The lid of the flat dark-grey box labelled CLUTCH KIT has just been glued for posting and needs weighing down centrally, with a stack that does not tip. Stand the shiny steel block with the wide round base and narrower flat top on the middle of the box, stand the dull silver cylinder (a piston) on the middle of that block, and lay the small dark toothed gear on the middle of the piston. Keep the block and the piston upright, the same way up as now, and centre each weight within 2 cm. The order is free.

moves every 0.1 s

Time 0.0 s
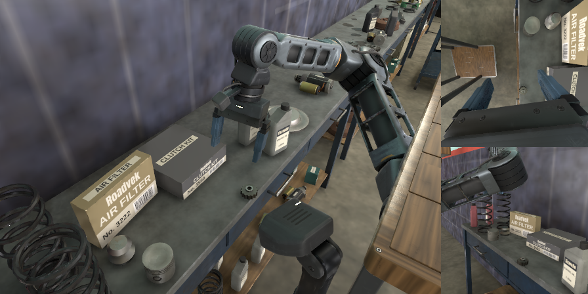C537 R510604382486598486412495547094e592575430

R501499499
R498502498501498499500
R493507497504496498500
R486513495507492497500
R480518494509489496500
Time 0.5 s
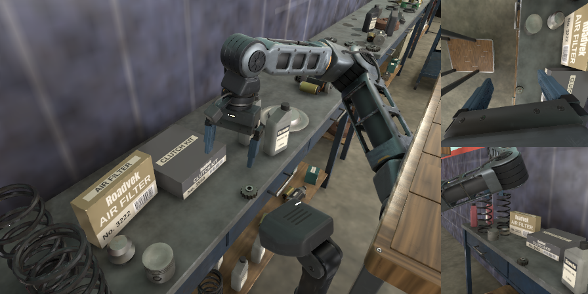C537 R505609381491599491408495539094e586575430

R476521493510488496500
R475522493511487496500
R475522493511487496500
R473523493511487497500
R472523493511486498500
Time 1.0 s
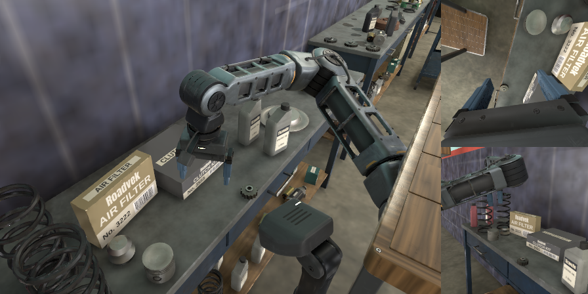C537 R491622377498599510401497514094e565574425

R473523493511486499500
R472523493511486500500
R471524493511485500500e467503485
R470524492510485501500
R469524491510485501500
